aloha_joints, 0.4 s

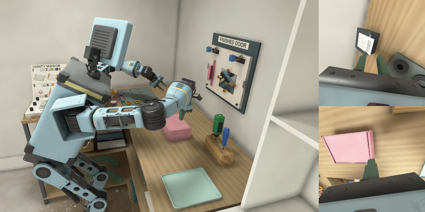R joints 129 25 -88 75 104 -91 38, 592 -111 989, -2 17 -99, 23 -96 -17, 0. L joints 139 72 -112 105 57 -55 -31, 621 456 963, 71 16 -69, -67 -16 -72, 30. Torso joints 368. Base. Camera 236 -1100 1549, 20 88 -43, 98 -20 4
[2.432, 1.252, -1.961, 1.832, 0.986, -0.957, -0.537, 0.27, 2.254, 0.429, -1.543, 1.312, 1.810, -1.582, 0.670, 0.00, 0.368, 0.000, 0.000, 0.000]

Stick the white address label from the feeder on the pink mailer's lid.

[2.372, 1.291, -1.970, 1.866, 0.801, -0.874, -0.421, 0.27, 2.254, 0.428, -1.543, 1.310, 1.810, -1.583, 0.668, 0.00, 0.368, 0.000, 0.000, 0.000]
